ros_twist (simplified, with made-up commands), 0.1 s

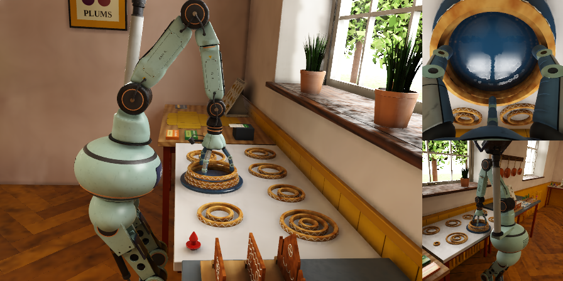R 288 -16 859, 0 0 -100, 50 87 0, 142, tips 0 -80 147, 69 39 147, -69 39 146. Base. Camera 134 -1335 1359, 10 96 -28, 99 -9 5

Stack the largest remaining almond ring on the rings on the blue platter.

twist: {linear: {x: -0.002, y: 0.001, z: -0.017}, angular: {x: 0.00, y: 0.00, z: 0.00}}
gripper: {position: 0.142}
thumb: {thumb_x: 0.000, thumb_y: 0.000, thumb_z: 0.000}
index: {index_x: 0.000, index_y: 0.000, index_z: 0.000}
middle: {middle_x: 0.000, middle_y: 0.000, middle_z: 0.000}
cmd_vel: {linear: {x: 0.000, y: 0.000}, angular: {z: 0.00}}
